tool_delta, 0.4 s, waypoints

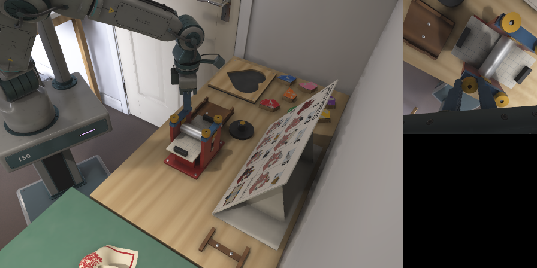R -24 587 706, -1 100 0, 9 0 -100, 24. Base. Camera 753, 2 71 70, 100 -3 0

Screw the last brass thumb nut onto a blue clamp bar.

R500500506500500500476 B500500500
